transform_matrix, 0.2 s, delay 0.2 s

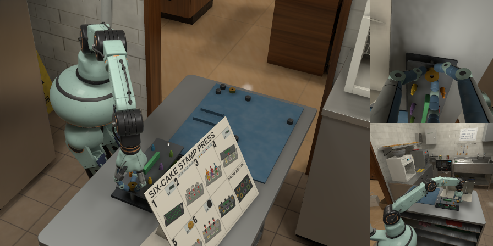R 371 -566 81, 0 0 -100, -87 50 0, 26, tips 0 -20 147, 22 3 146, -13 17 146. Base. Camera 859 -1611 1211, -23 76 -61, 95 30 2
matrix: -0.498 -0.867 0.000 0.371 -0.867 0.498 0.001 -0.566 -0.001 0.001 -1.000 0.081; gripper: 0.026; thumb: 0.000 -0.020 0.147; index: 0.022 0.003 0.146; middle: -0.013 0.017 0.146
base: 0.000 0.000 0.000

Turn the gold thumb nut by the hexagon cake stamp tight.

matrix: -0.503 -0.864 0.000 0.373 -0.864 0.503 0.001 -0.554 0.000 0.001 -1.000 0.112; gripper: 0.041; thumb: 0.000 -0.028 0.146; index: 0.025 0.015 0.147; middle: -0.024 0.016 0.147
